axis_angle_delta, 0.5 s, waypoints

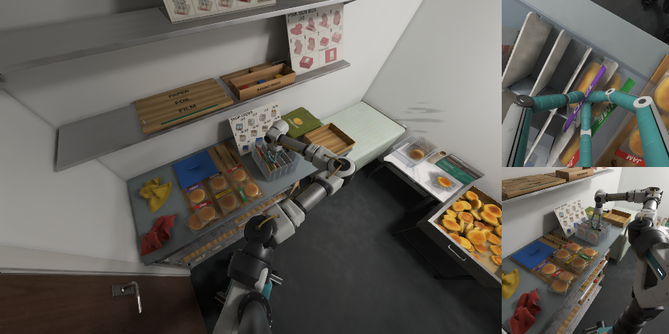R 117 -738 139, 0 0 -100, 67 75 0, 4, tips 0 -8 199, 7 5 199, -7 5 199. Base. Head -68 56. Camera 13 -79 1053, 21 -51 -84, -93 -37 0

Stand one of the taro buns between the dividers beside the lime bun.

position: -0.2 -0.1 0.7; rotation: 0.12 0.01 0.99 0.5; gripper: 0.0; thumb: 0.0 0.2 -0.1; index: -0.2 -0.2 -0.1; middle: 0.2 -0.2 -0.1
base: 0.0 0.0 0.0
head: 0.1 0.0
